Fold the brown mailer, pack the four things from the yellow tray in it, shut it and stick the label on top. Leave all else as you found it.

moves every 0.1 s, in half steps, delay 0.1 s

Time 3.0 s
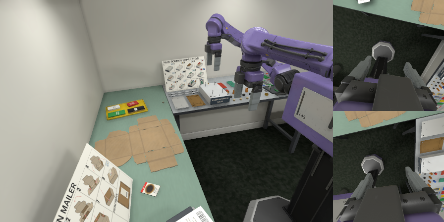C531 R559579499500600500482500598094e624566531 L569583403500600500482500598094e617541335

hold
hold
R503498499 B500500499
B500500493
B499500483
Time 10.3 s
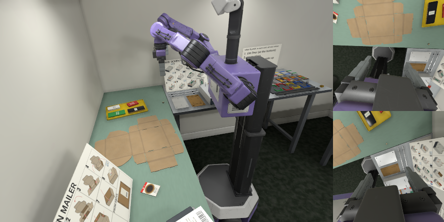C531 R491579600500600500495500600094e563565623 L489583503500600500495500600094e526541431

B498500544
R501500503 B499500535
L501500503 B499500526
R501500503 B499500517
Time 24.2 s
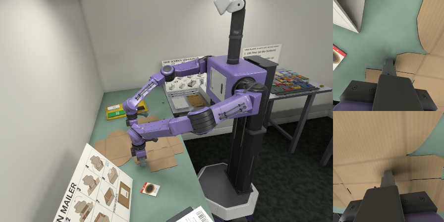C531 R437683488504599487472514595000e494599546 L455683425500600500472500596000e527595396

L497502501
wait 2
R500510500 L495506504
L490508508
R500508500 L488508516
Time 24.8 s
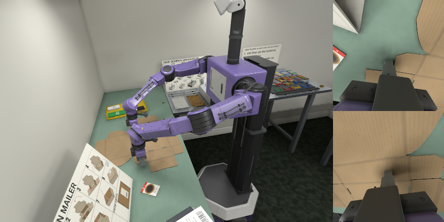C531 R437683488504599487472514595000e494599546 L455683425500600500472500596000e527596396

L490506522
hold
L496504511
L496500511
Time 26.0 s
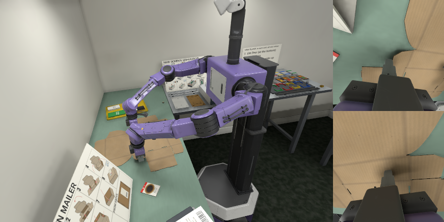C531 R436683489504599488472513595000e494599546 L453678429495599516472483595000e530596392

L485470554526500506500
L480478569519500504500
L475484578
L473494586e468510551
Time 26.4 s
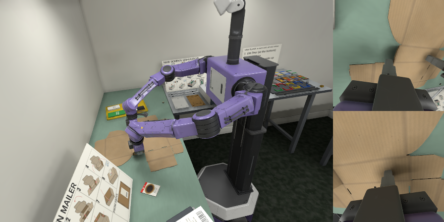C531 R436683489504599487472513595000e494599546 L451672438491594532473467591000e531596390

L472510590500500500500
L475528585494500499500
L477540575486500496500
L483554557476500493500
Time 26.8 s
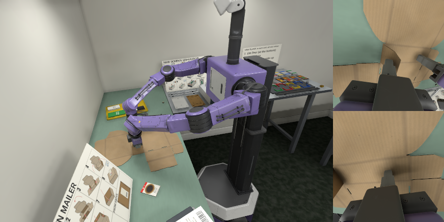C531 R436683489504599487472513595000e494599546 L446673452492595531473468591000e525597399

L487558539472500493500
L491550523475500495500
L495528513
L494484515489500498500
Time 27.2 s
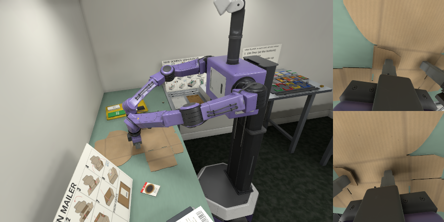C531 R436683489504599487472513595000e494599546 L445680458495598519472480594000e520600414

R502506497 L491444523492500498500
R500490500 L492416521e495460509
R497476510500500500500 L495412513
R486472547504500500500 L498442503
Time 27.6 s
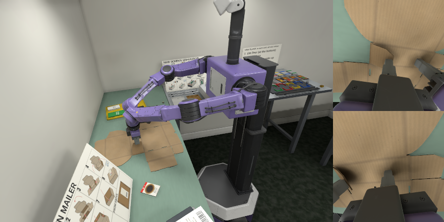C531 R436683489504599487472513595000e494599546 L444675461496599514472485595000e519597419

R471476592510500503500 L500482500
R460490632514500504500e500484560 L502530501
R453498651516500505500e503494567 L501566503
R455502648516500505500 L499580502
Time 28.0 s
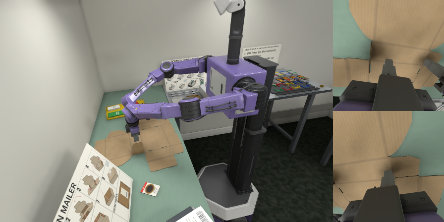C531 R433679500503600491472509596000e494595553 L444669461496599514472486595000e519594418

R461506630516500505500 L500576500
R473516593 L501560498
R485526556 L501542498
R494524526 L501526498
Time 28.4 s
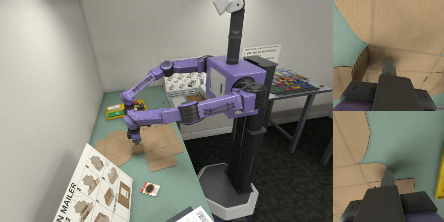C531 R426681523500600499472501596000e494595561 L444682461497599514472486595000e519601421

hold
hold
R497504501
hold
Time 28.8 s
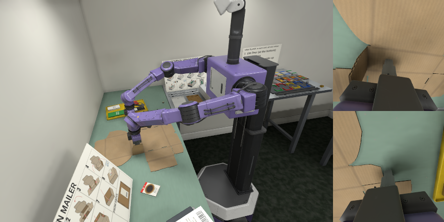C531 R425683525500600500472500596000e494597561 L444683461496599514472486595000e519602422

hold
hold
R498502499
R497504498
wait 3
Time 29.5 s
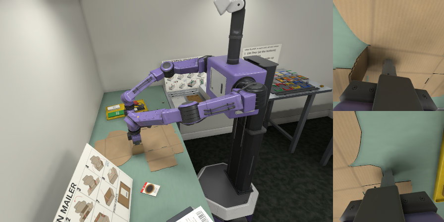C531 R425683525500600500472500596000e494597560 L444683461496599514472486595000e519602422

R499504495
R499506490
R502506485
R503504479
hold
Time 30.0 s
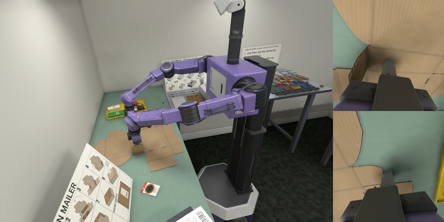C531 R425684524500600500472500596000e494598560 L444683461496599514472486595000e519602422

hold
R502498489
R501494491
R502484489489500496500
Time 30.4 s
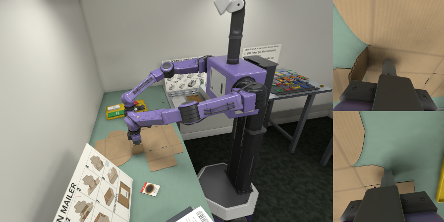C531 R426684523500600501472499596000e494598559 L444683461496599513472486595000e519602422

R501476487479500492500 L500510500500500500500
R503468483471500490500
R502464480467500490500
R505460473462500489500
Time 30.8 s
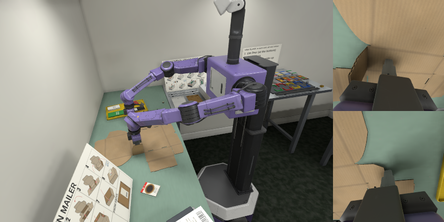C531 R426681522502600495472505596000e494597561 L444683461496599513472486595000e519602422

R506460466462500489500
R509464457467498490500e505510519
R513470447475498492500
R518478430482500494500
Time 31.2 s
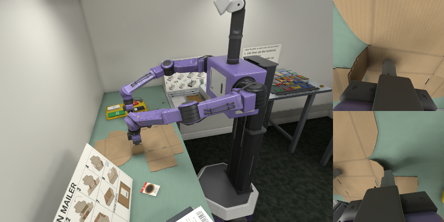C531 R427674519508597475473526593000e495596566 L444683461496599513472487595000e519602422

R521484422
R524496412
R525512410
R523528414506500501500
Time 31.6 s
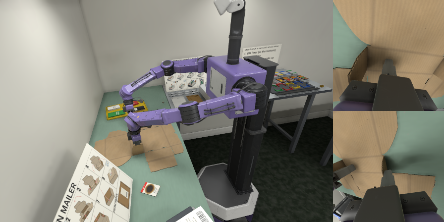C531 R430670507510594468474534590000e495596564 L444683461496599513472486595000e519602422

R520540423514500504500
R516554442524500507500
R510558459528500507500
R506550478524498507500
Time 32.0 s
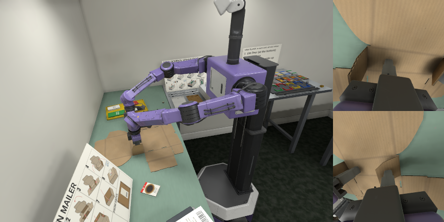C531 R434676494508596474473528592000e494597555 L444683461496599513472486595000e519602422

R503532490e502516473
R513508498
R529486506503500502500
R560466512504500500500
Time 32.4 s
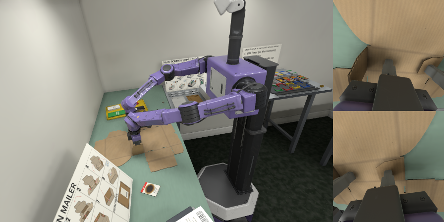C531 R435681492505599484472517595000e494598549 L444683461496599513472486595000e519602422

R590452520506500501500 L499508502
R621462527e510422594 L501494503
R641482532e518436596 L509478505
R653502536e522452589 L541466513
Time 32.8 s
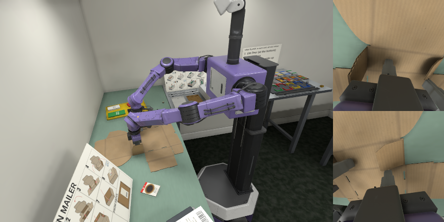C531 R447676494503599486472514595000e494588561 L444683461496599513472486595000e519602422

R657510537e524460577 L580462517e516444414
R653512536e524464565 L619474498497500498500e524436391
R641514532e521474552 L640486471495500497500e538438388
R612520526e515486534 L645498446490500497500e546442390
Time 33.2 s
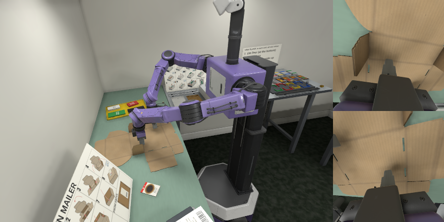C531 R471676500503599487472514595000e498580574 L453678463496599512472487595000e520595411

R582528518e507498520 L646504433490500494500e552448400
R547534511e500510504 L645506427490500494500e557454406
R525538505e495518497 L643506426490500494500e559462416
R510530503 L637506430489500496500e558470425
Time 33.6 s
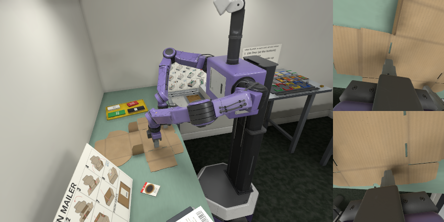C531 R486680503504599487472514595000e500579578 L476678454497600507472492596000e528586394

L626508435489500496500e557474434
L604512450491500495500e546486450
L582518463e536496463
L563524476e524504475
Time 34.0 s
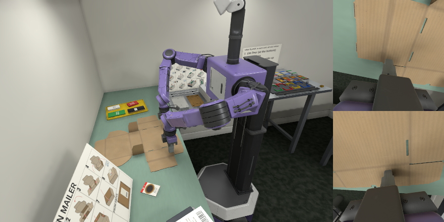C531 R487683504504599487472514595000e499580578 L496679443499600502472498596000e537581383

L549526484e517508482
L532520493498500499500
hold
hold
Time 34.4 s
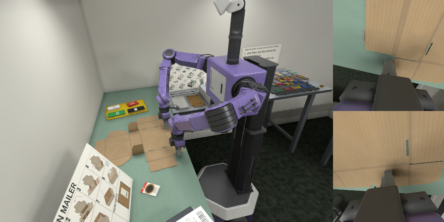C531 R487683504504599487472514595000e499581578 L505683440500600500472500596000e541582379

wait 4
L500500500
hold
hold
L501502503
L498504508
L496504514
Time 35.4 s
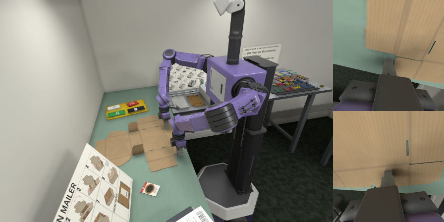C531 R487683504504599487472514595000e499581578 L506683440500600500472500596000e541582379

L493504519
L494502518
hold
L497498510
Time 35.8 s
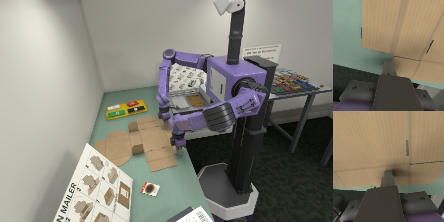C531 R487683504504599487472514595000e499581578 L506684442500600499472501596000e539582381

L495492509
L495484509511500504500
L494474510522500506500
L495466513530500508500
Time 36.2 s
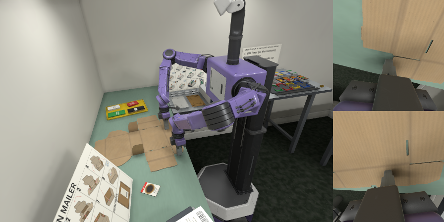C531 R487683504504599487472513595000e499580578 L506683442500600500472500596000e539581381

L494462518536500510500e562514446
L492458525538500511500e558516453
L488458532538500511500e556520456
L487462541532500509500
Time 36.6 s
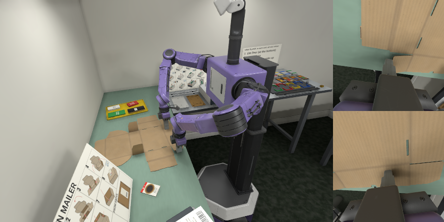C531 R487683504504599488472513595000e499580578 L505677444496599516472483595000e548582373

L484468551525500508500
L478476568518500506500
L475480578
L473494586e433496551
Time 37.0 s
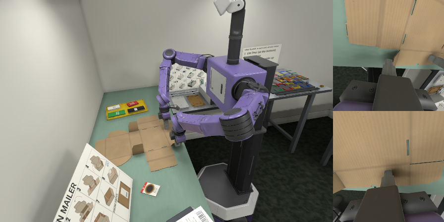C531 R487683504504599487472513595000e499580578 L503672451491595531474468591000e551584371

L472510590e426504563
L475528585495500497500e419508578
L479540576487500495500e419506587
L483550557476500493500e422508593
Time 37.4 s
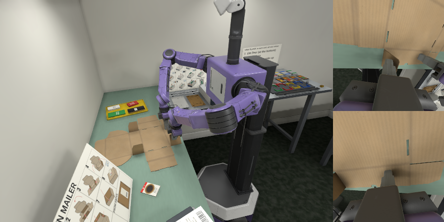C531 R487683504504599487472514595000e499581578 L499672465491594532474467591000e539584381

L487556541472500493500e432510592
L493548524478500494500e453506572
L496528514486500496500e473504547
L494484515492500498500e486482531
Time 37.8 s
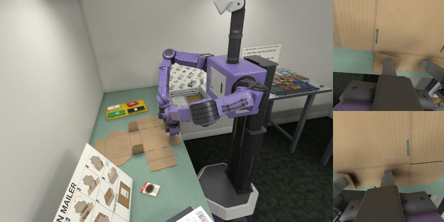C531 R487683504504599487472514595000e499580578 L497679472495598520473479594000e528585395

R499506497 L491442523492500498500e492464525
R500490500 L491416523494500499500e500450516
R497474510500500500500 L495412516e507450504
R485472549504500500500
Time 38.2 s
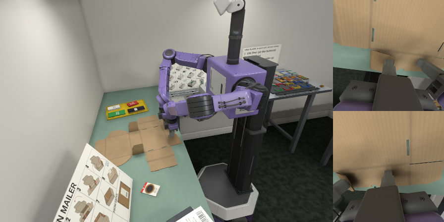C531 R487683504504599487472514595000e499580578 L496675476496599514473485595000e526580399

R471478592510500503500e532484563 L500482500
R462492631514500504500e545492585 L503532499
R457498649516500505500e552498589 L500566500
R456502646516500505500e550498576 L500580500
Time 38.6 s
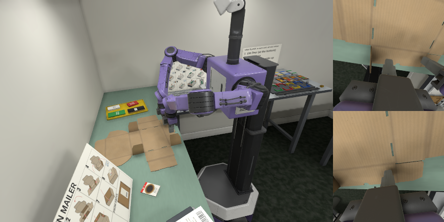C531 R484679515503600491472509595000e504578587 L496669476496599513472486595000e527577399

R463506629516500505500e543504560 L498574499
R473516593512500503500e528510540 L501560498
R484526558 L501544498
R493524528
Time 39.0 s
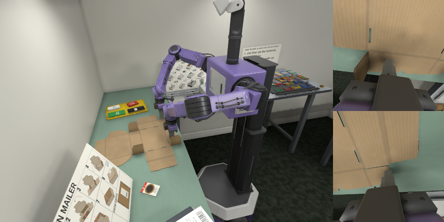C531 R478680535501600498472502596000e511578598 L495680476497599513472486595000e524584401

hold
R498508503 L500510500
hold
hold
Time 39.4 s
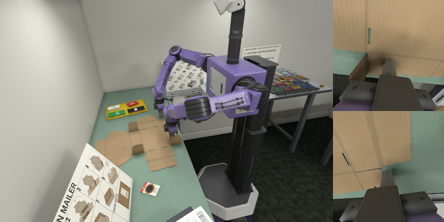C531 R477683540500600500472500596000e511580599 L496683476496599513473486595000e524585402

hold
R502504497
R506506494
R507506488
R507504483
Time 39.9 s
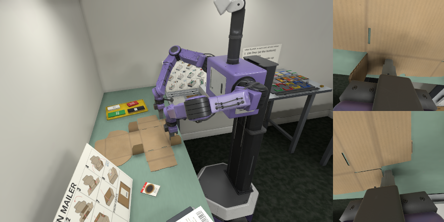C531 R477684539500600500472500596000e511580598 L496683476496599513473486595000e524585402

R505502484
R503502488500502500500
R500498493
R500492493498500499500 L500508500
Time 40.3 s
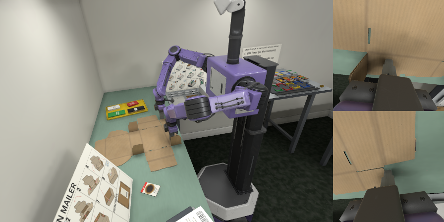C531 R478684538500600501472499596000e510579597 L496683476496599513473486595000e524585402

R500484493489500498500
R501474491480500495500
R501468487470500492500
R503462483466500491500
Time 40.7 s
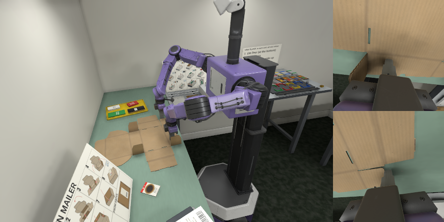C531 R478682538501600497472503596000e512579599 L496683476496599513472486595000e524585402

R505458475462500489500
R508456467462500489500
R508462458467500490500
R512468449474500494500e512510512
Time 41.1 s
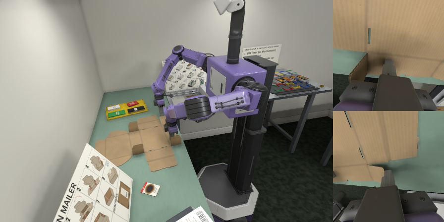C531 R479676536506598481473519594000e518581606 L496683476496599513472487595000e524585402

R517476431482500494500e491504492
R521482422
R523494414
R526510409
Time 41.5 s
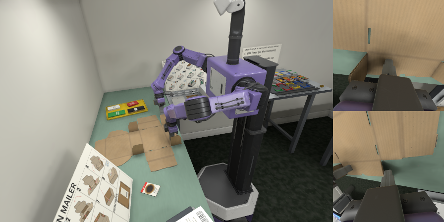C531 R481671526510594468474533591000e518582606 L496683476496599513472486595000e524585402

R525526415506500501500
R521540424514500504500e437488414
R516552442524500507500e437488405
R510558459527500509500
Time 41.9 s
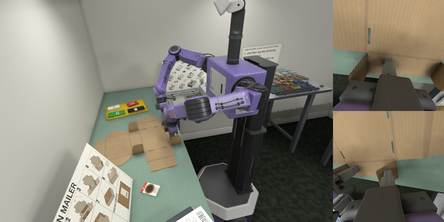C531 R485674512509595471474531592000e508579595 L496683476496599513472486595000e524585402

R505548475521500508500
R504530489513500505500
R512504500
R524482507506498501500
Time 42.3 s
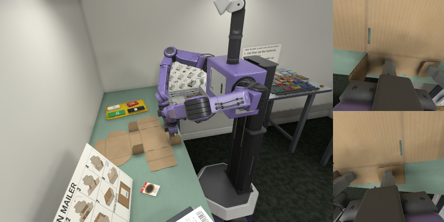C531 R487681507505598483473518595000e501578582 L496683476496599513472486595000e524585402

R540466514510482506500
R550458518515464511500e512460503
R559464523519442516500e510462494
R557474525521426519500e506468490 L499506502
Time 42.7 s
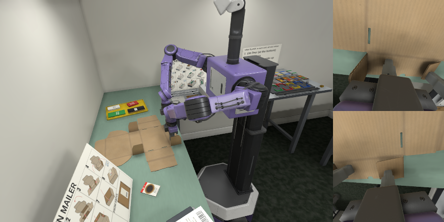C531 R491678508503599487468514594000e502573582 L496683476496599513472486595000e524585402

R555484525523416520500e502474485 L496490502
R549488527521410519500 L488474505
R536492530515408514500 L460466513500504500500
R522496534510406506500 L432468520501514503500e489502526
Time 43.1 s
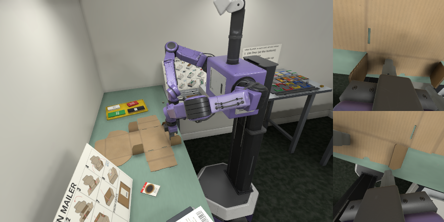C531 R500674512496600498433499575000e503568580 L495682476497599513472486595000e524585402

R511500537507404500500 L420480525500540507500e487524527
R504504540505404496500 L420492522500568512500e488536525
R501504538505406496500 L422498519500588516500e488546521
R502504536503410495500e525518552 L424502515499596518500e490548522
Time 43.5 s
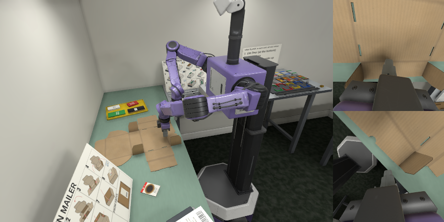C531 R504673518492600500403493524000e506569586 L484678480496599514490486598000e522587406

R502502529504424498500e520514542 L425502514498598520500e494548526
R503502523502440497500 L425504514498600520500e492548530
R501500514501462498500 L424504515499600518500e494546534
L424504515499600518500e491546543
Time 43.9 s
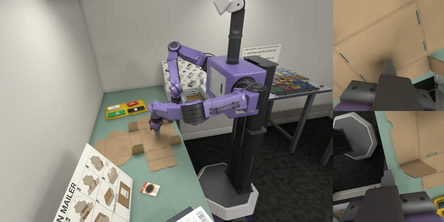C531 R504674523495600499402494480000e509571593 L472678482495599516543488590000e521594410

R501500503 L425504514501600519500e494546545
L427504513501596519500
L440504511500582516500
L453504509499562513500
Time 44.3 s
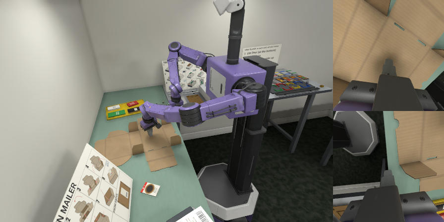C531 R504674524495600498404495472000e510572595 L459679484495598519584494554000e520602417

L471502506499540509500
hold
hold
hold
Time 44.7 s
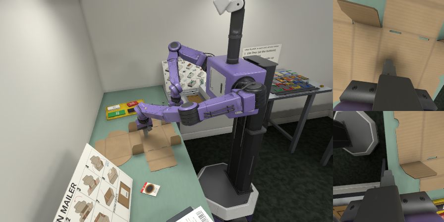C531 R504674524495600499404495472000e510572594 L453679486495598520596499528000e519604423

hold
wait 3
R503500499
hold
hold
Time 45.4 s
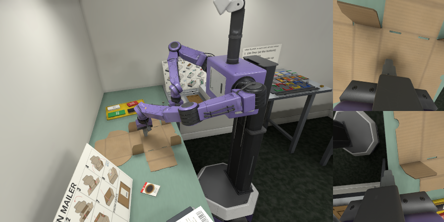C531 R504674524495600499404495472000e510572594 L453679486495598520596500527000e519604423

hold
R498498499500500500540 L501514498500500500540
R497498498500500500540 L503526499500500500540
R493498496500500500540 L503532499500500500540
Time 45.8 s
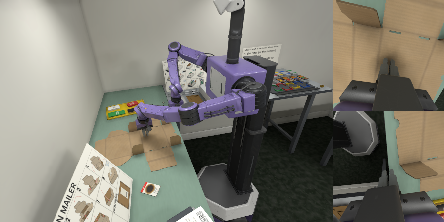C531 R504674524495600499404495472024e510572594 L453680486495598520596499527024e519604423

R489498496500500500516 L503526499500500500540
R485496494 L501518498500500500536
R482494494
R476488493499500506500 L498516499500500500500
